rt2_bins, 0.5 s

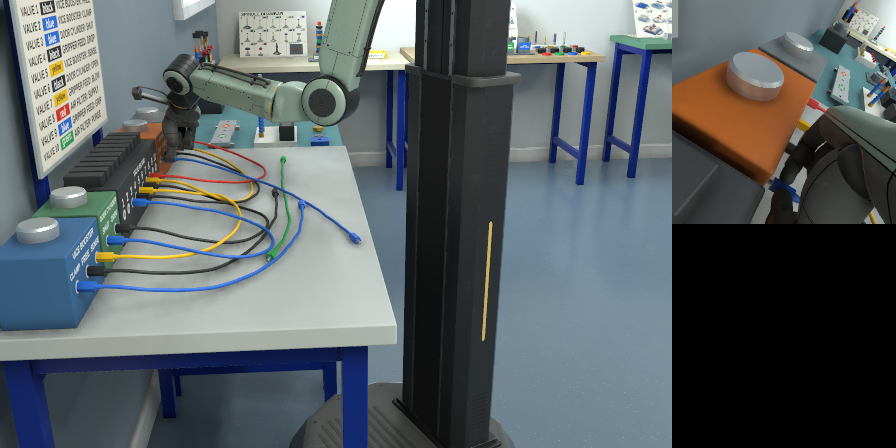R 391 -454 899, 17 -5 -98, -36 -93 -2, 1, tips 23 40 129, 25 67 131, 8 55 75, -14 52 67. Base. Camera 803 1235 1357, -42 -84 -35, -89 46 -1

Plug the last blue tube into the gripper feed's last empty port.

0 128 128 128 128 128 128 255 129 135 124 129 122 124 128 128 128 128 128 128 128 128 128
